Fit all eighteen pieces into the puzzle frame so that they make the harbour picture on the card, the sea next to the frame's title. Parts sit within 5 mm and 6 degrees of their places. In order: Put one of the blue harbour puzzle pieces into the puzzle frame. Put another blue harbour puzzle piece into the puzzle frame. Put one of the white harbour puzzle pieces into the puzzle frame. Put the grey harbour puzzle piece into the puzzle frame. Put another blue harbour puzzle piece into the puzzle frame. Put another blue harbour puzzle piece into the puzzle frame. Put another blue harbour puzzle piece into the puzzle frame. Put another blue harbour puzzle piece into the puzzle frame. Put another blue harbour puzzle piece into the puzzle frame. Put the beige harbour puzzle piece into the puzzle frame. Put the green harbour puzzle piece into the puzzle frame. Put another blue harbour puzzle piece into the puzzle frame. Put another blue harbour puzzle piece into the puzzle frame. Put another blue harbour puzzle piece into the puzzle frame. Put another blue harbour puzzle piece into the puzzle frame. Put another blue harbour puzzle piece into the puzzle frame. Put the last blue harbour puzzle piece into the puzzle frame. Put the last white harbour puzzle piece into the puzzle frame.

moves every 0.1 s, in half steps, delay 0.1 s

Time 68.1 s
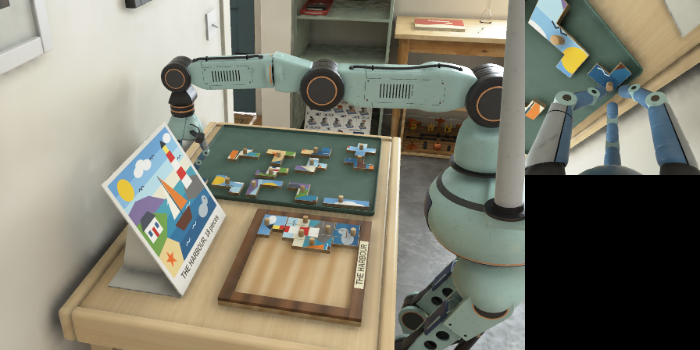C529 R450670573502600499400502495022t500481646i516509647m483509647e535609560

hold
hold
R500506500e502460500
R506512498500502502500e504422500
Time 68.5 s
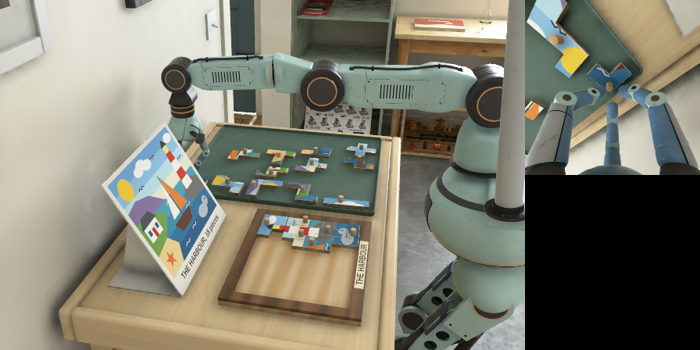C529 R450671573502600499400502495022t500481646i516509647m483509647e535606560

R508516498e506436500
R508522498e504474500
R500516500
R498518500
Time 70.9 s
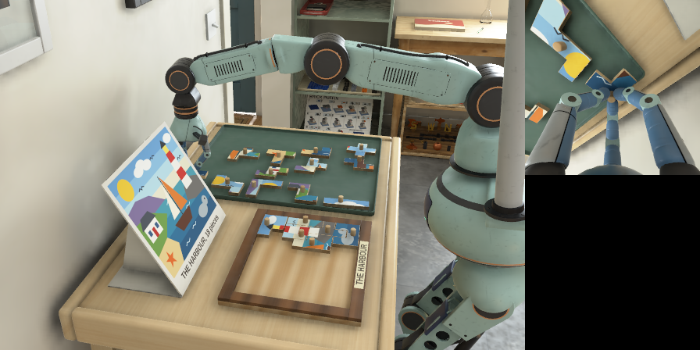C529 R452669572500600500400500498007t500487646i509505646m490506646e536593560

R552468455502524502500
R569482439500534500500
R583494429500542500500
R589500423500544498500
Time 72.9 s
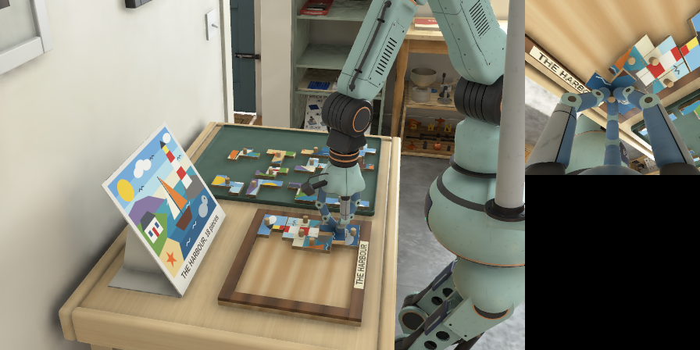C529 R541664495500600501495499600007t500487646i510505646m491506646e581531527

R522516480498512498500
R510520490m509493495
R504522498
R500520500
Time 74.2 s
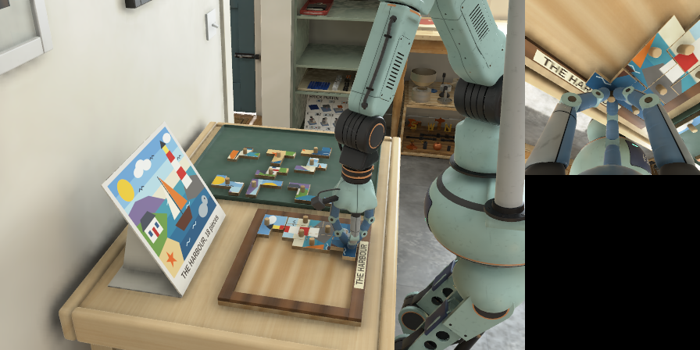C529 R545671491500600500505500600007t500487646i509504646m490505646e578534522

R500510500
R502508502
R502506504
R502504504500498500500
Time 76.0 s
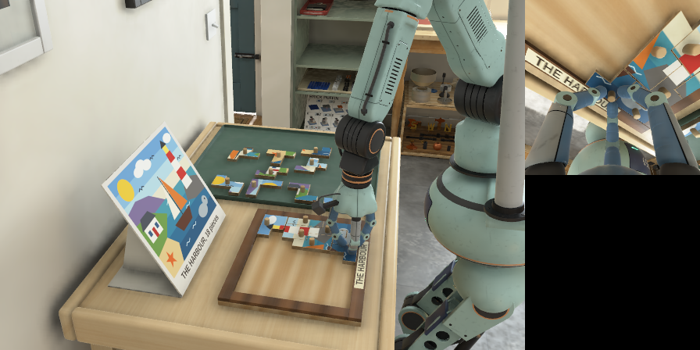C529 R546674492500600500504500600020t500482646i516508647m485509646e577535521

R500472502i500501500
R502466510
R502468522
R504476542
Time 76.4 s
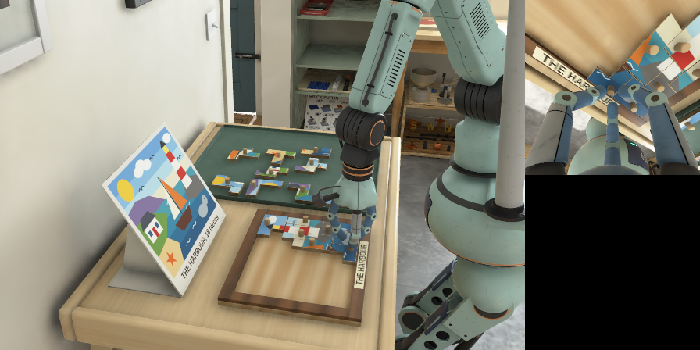C529 R546669493500600500504500600022t500481646i516509647m484510646e581532524

R509484564500500500500
R511492588500498500500
R513498606500496500500
R515500614
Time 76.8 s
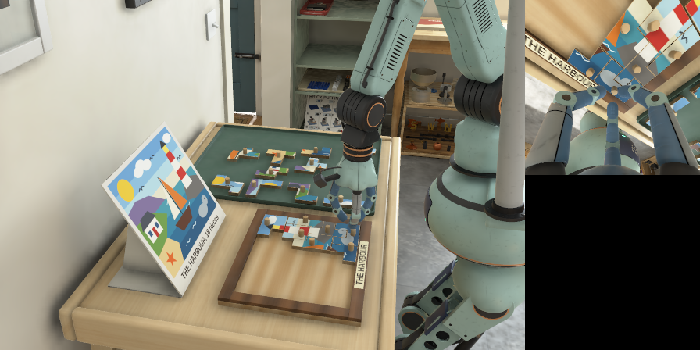C529 R548665506500600500503500600022t500481646i516509647m484510646e585528532

R517500616502498500500
R519500616502498500500
R519500614502496500500
R521500614
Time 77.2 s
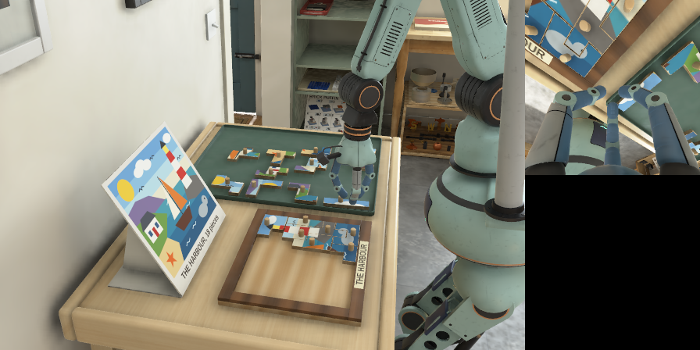C529 R551665531500600499501501600022t500481646i516509647m484510646e590525544

R521500612502498500500
R523500614504498500500
R525500614504496500500
R525500616
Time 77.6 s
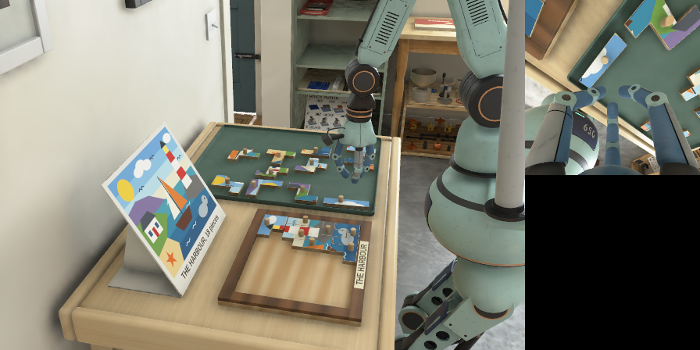C529 R556665555500600498499502600022t500481646i516509647m484510646e594524552

R527500616
R529500614504498498500
R529500612504496498500
R525504594
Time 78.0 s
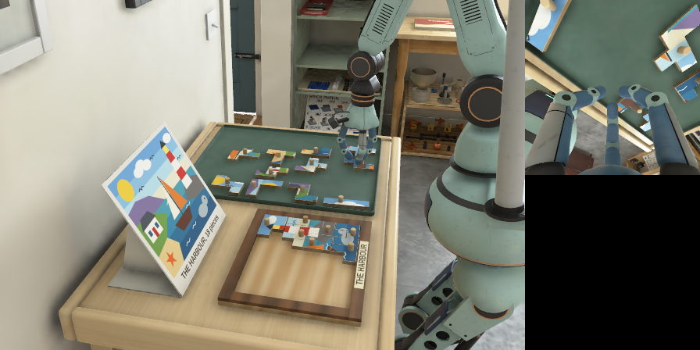C529 R562665579500600499497501600022t500481646i516509647m484510646e596524561

R521510576
R513516552502498500500
R506518530
R502516514
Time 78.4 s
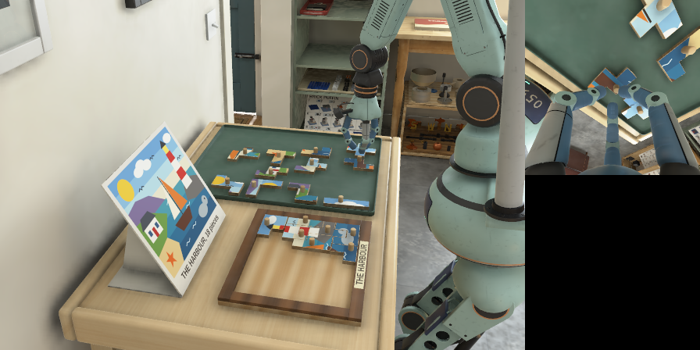C529 R567667596499600499496501600022t500481646i516509647m484510646e595526569

R502512504
R500506500
R500502500
hold
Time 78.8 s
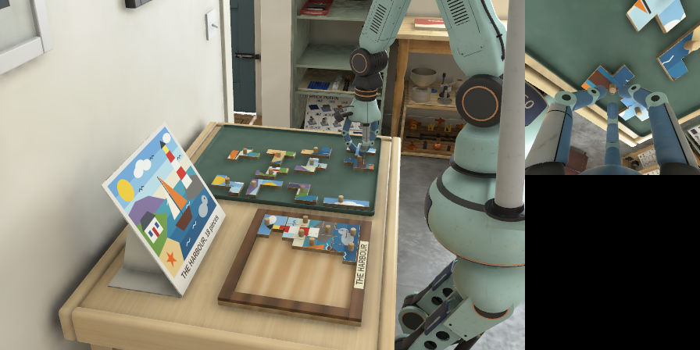C529 R568669597500600499495501600022t500481646i516509647m484510646e593528571

hold
R498514500500500498500
R498526500
R498528500
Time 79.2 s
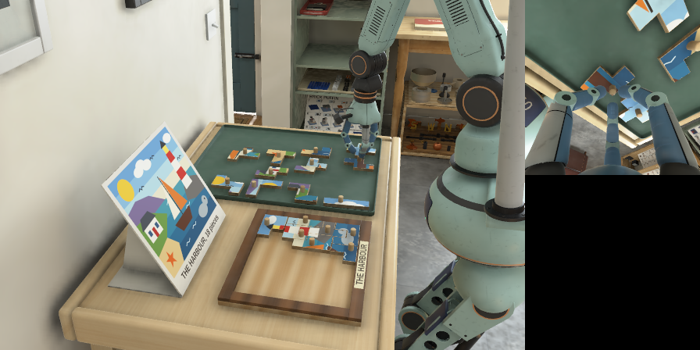C529 R567672598501600499495501600022t500481646i516509647m484510646e591529573

R500522500
R502512500
hold
R500500500
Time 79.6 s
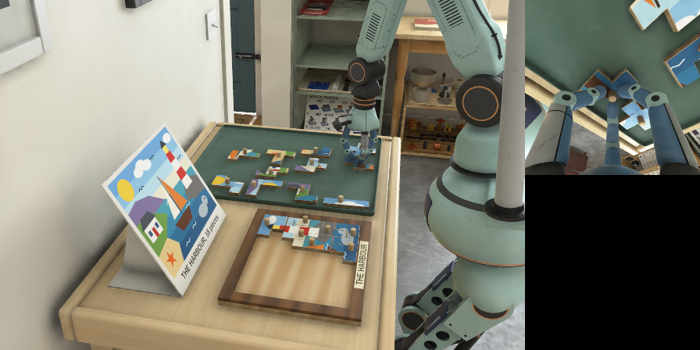C529 R568675598501600499495501600022t500481646i516509647m484510646e588531575

Rt500504500i496497500m504497500
hold
Rt500504500i495497500
Rt500504500i495497500m504498500
Rt500504500i495497500m504498500
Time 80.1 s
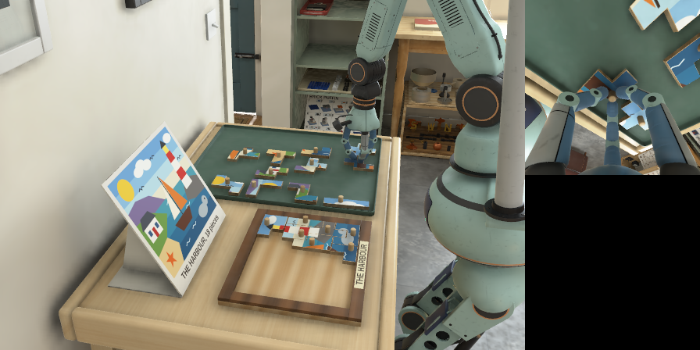C529 R567675598500600499495501600013t500485646i512507647m487507646e588531575

Rt500504500i495497499m504498500
Rt500501500i498499499m502499499
Rt500503498i494497496m506497497
Rt500507496i490494494m510494494
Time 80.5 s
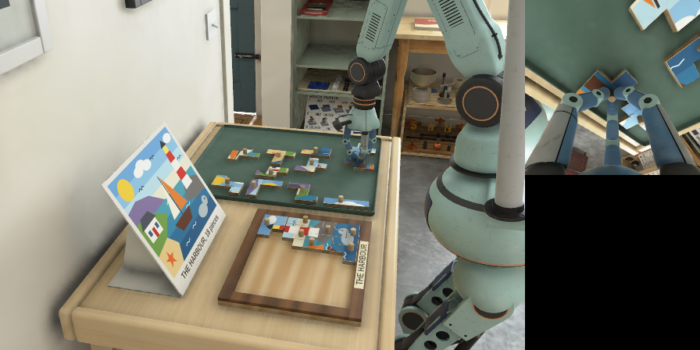C529 R567675598500600499495501600009t500487647i510506647m489506647e588531575

Rt500508495i488493492m511494493
Rt500508496i489494493
hold
hold
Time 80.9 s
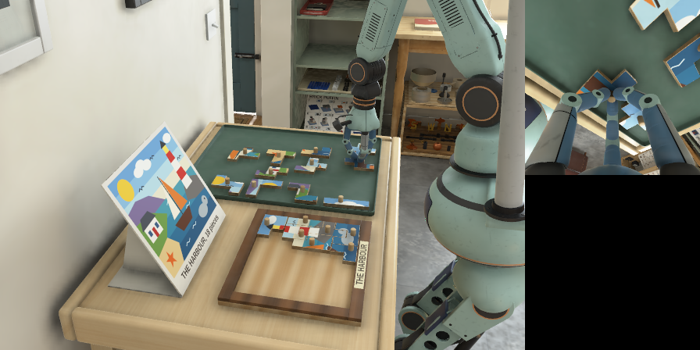C529 R567675598500600499495501600007t500488646i509505646m490506646e588531575

R500486500
R500468498500498500500
R498458490500492500500
R494456478500484500500
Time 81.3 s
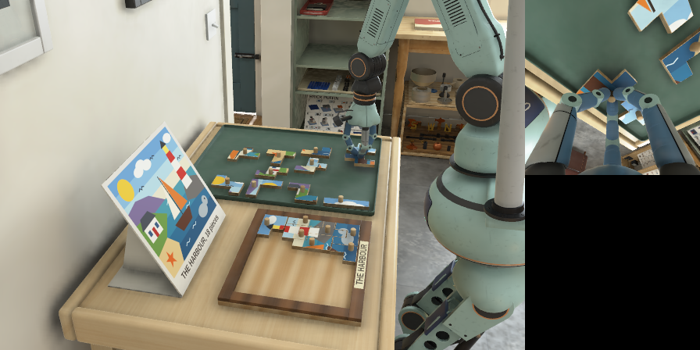C529 R567671597500600500494500600007t500488646i509505646m490506646e591529573

R490462458500468500500
R483472438500454502500
R477484414500436502500
R473494396498422500500
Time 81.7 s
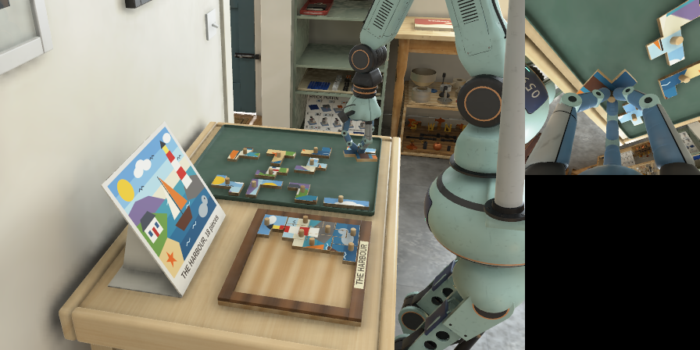C529 R564663584499600500459499591007t500488646i509505646m490506646e598523561

R471500388498416500500
R469502386498414500500
R469500384498414500500
R469500384498414500500
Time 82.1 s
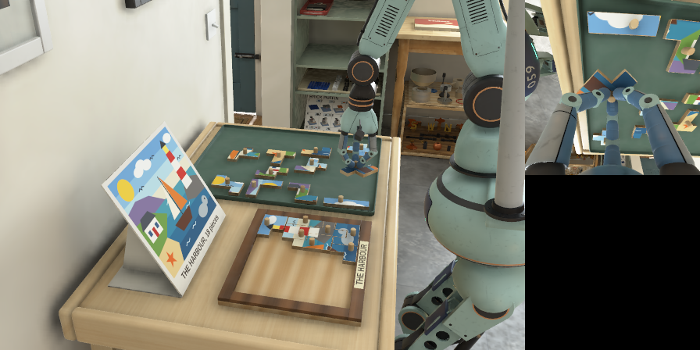C529 R558663562500600500417500556007t500488646i509505646m490506646e597523555

R469500384498414500500
R471502384498414500500
R471502384496414500500
R469500384496414498500
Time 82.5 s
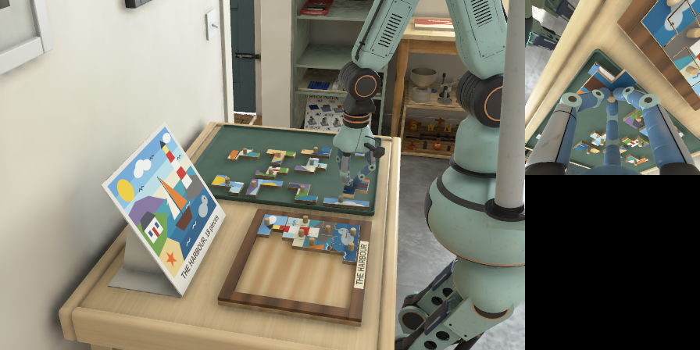C529 R550663535500600500401500486007t500488646i509505646m490506646e592524545

R469500382498414498500
R469502382498414500500
R469502384498412500500
R471500386498414500500i490495494m509494494
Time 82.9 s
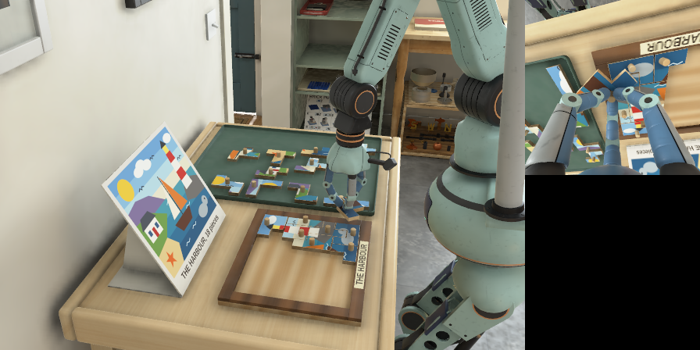C529 R544663510501600501429501429007t500488646i509505646m490506646e585528534

R469500384498414500500
R469502386498416500500
R475504404498428500500
R481506424498444500500
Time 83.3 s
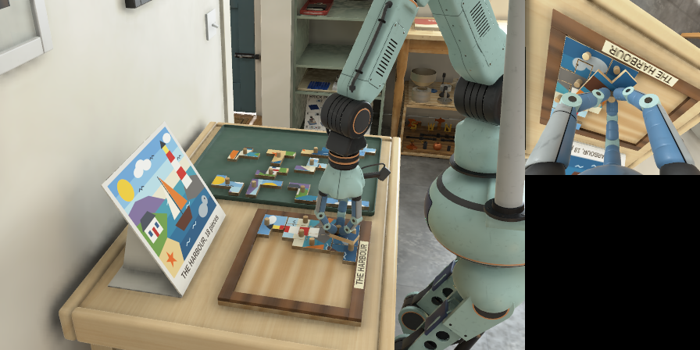C529 R538663489501600501477501403007t500488646i509505646m490506646e581532525

R487512452498464500500
R492518470498478500500
R496522486498490500500
R498524496
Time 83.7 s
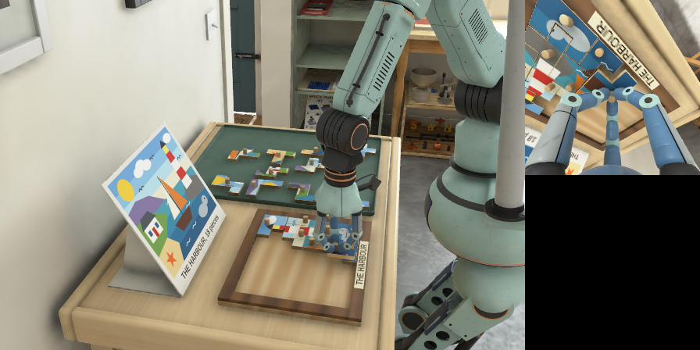C529 R535666479501600501502501400007t500488646i509505646m490506646e577537518

R500522502
R500516502
R500510500
hold
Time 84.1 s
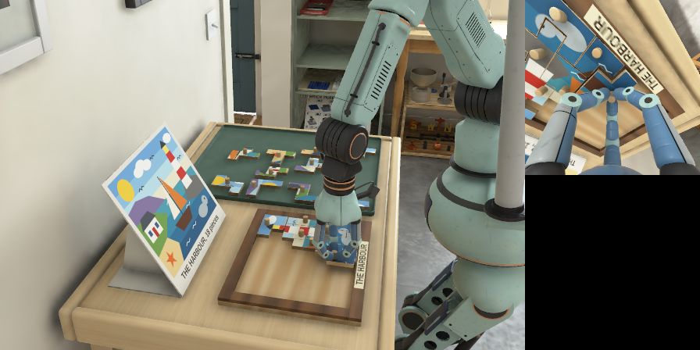C529 R535670479501600500502500400007t500488646i509505646m490506646e574539516

hold
hold
R500500500502496500500
hold
R502504498502496498500
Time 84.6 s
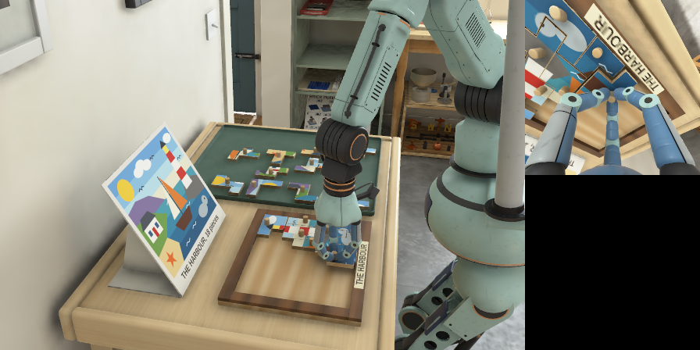C529 R535671479501600501504501400007t500488646i509505646m490506646e574539515

R502508500
R500512500500500500500
R500512500
R502510502
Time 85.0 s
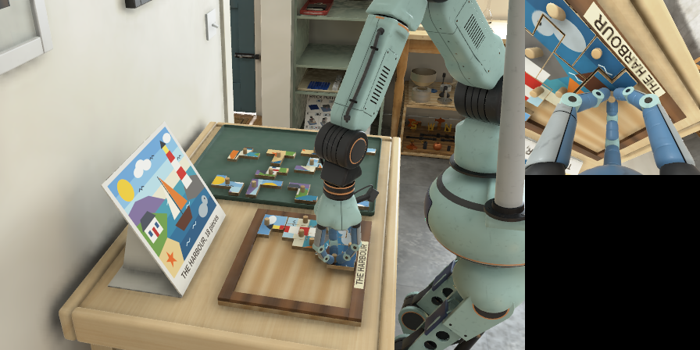C529 R536673479502600501505501400007t500488646i509505646m490506646e573540515

R506508504
hold
hold
Ri493495496m508495496
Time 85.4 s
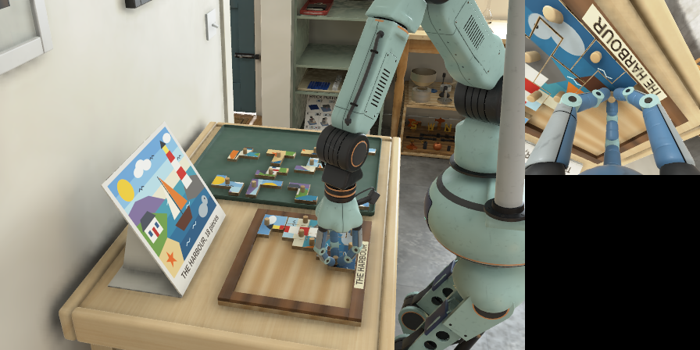C529 R536674479502600501505501400007t500488646i509505646m489505646e573541514

Rt500506497i494496497m507496497
Rt500504498i496497498m505497498
Rt500501499i498499499m502499499
Rt500499500i501500500m499500500
Rt500497500i502502500m497501500
Rt500496500i504502500m496502500
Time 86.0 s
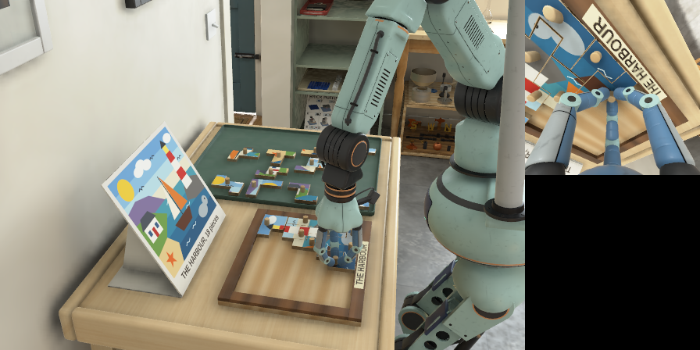C529 R536674479502600501505501400009t500486646i510505647m488506646e573541514

hold
Ri505503500
Rt500499500m499502500
Rt500499500
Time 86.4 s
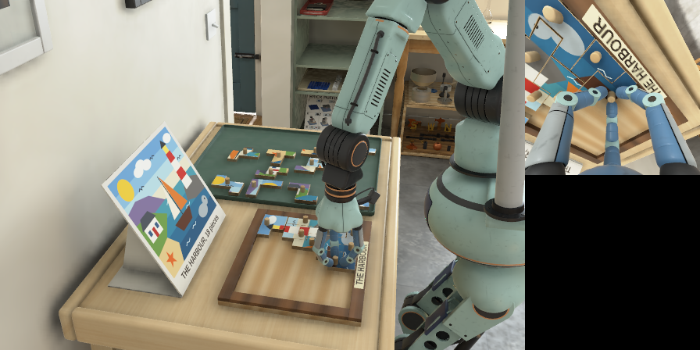C529 R536674479502600501505501400017t500483646i514507646m485508646e573541514

Rm499501500
hold
hold
R500486500
R500472502t500499501
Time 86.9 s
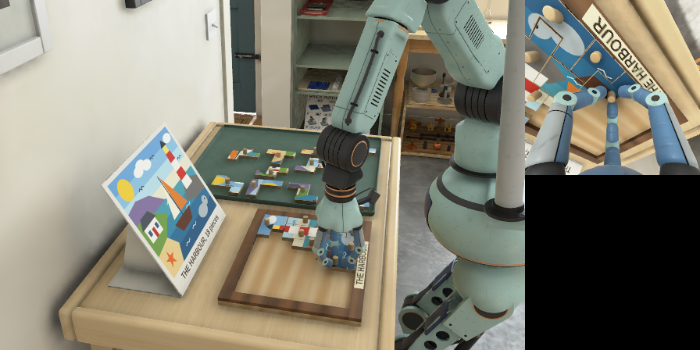C529 R536674479502600501505501400021t500482646i516509646m484509646e573541514

R500466512500504500500
R500468524500506502500
R501476546498510502500
R501482570498516500500
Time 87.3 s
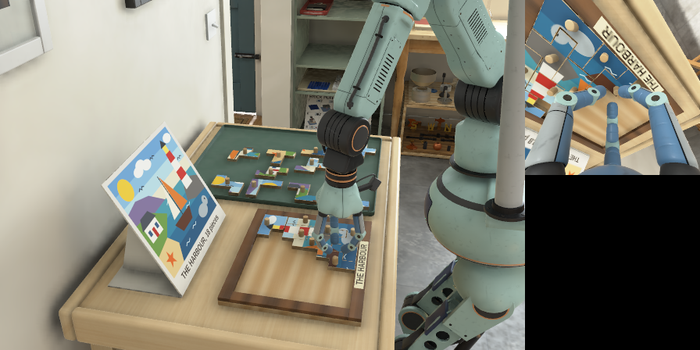C529 R536667483501600501502501400022t500481647i516509646m484509646e576537518

R501490598500522500500
R501498618502526500500
R501500624500528500500
R501500626500528500500
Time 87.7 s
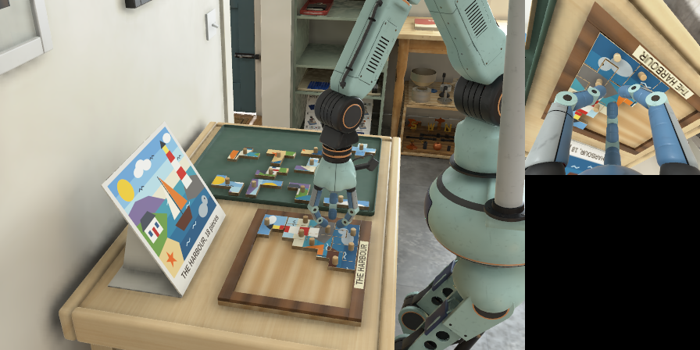C529 R537665505501600500484500401022t500481647i516509646m484509646e580532530

R501500626502528500500
R499502628502528500500
R499500626502528500500
R499500628504530500500
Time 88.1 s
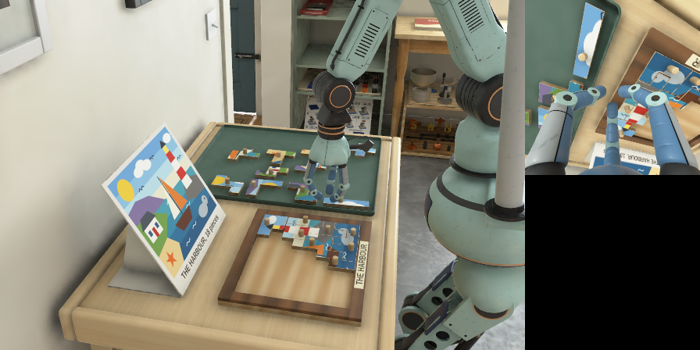C529 R537665532500600499464499407022t500481647i516509646m484509646e582529542

R501500630504528500500
R501500628502528500500
R499500630502528500500
R499500628502528498500
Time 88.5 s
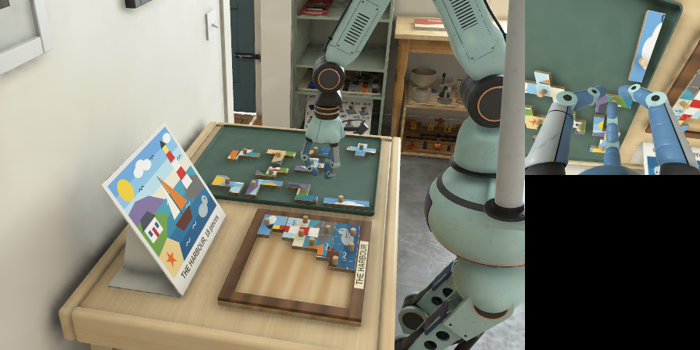C529 R537665560500600499445499417022t500481647i516509646m484509646e584528553

R499500628502530498500
R501500628504528500500
R501502628504528500500
R501502624502528500500
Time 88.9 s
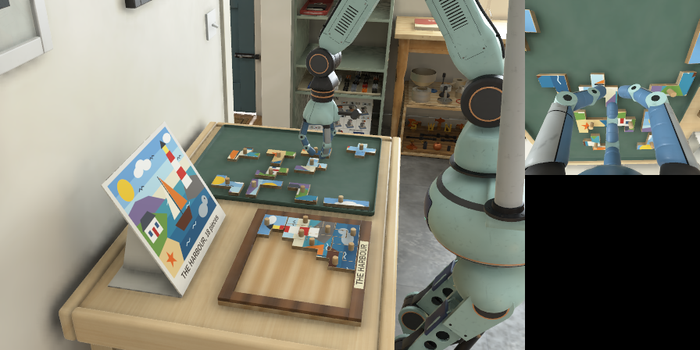C529 R538665588500600499428500430022t500481647i516509646m484509646e583531564

R499504606502524500500
R499510584502518500500
R499514556502512500500
R498516534502508500500
